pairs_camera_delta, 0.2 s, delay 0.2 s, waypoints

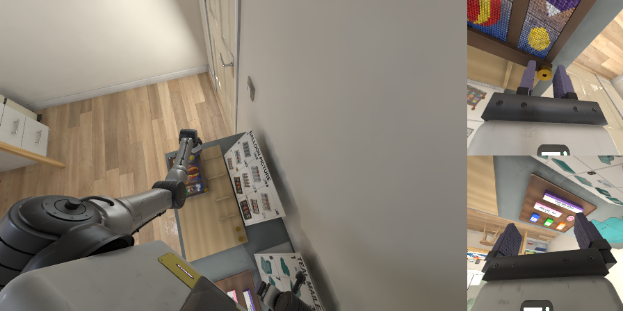R 128 488 583, -17 48 86, 79 59 -17, 94. L -220 -32 999, 0 36 93, -56 -77 30, 33. Base. Camera 1797, 0 -36 -93

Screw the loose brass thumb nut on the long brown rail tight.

R: position x=+0 y=+0 z=+0 | L: position x=+1 y=+0 z=+0 rotation rx=+0.0 ry=+0.1 rz=+0.3 grip=-33 | base forward=+0 left=+0 turn_left=+0.0
